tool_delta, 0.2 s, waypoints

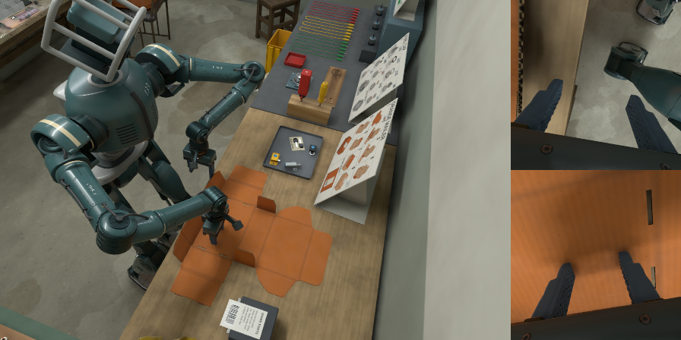R -76 1085 616, 1 100 0, -32 0 -95, 51. L -153 1063 870, 0 100 0, -94 0 33, 72. Base. Camera 1100, 4 77 64, 100 -5 0

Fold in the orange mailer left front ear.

R500499513501500500499 L499497501500500500500 B500500500
